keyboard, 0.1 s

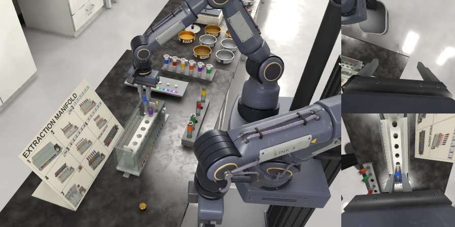R -99 876 960, 0 100 0, -94 0 33, 18. L 82 684 352, 0 100 0, -8 0 -100, 110. Base. Camera 1115, 0 71 70, 100 0 0

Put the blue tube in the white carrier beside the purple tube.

R> f6 x18
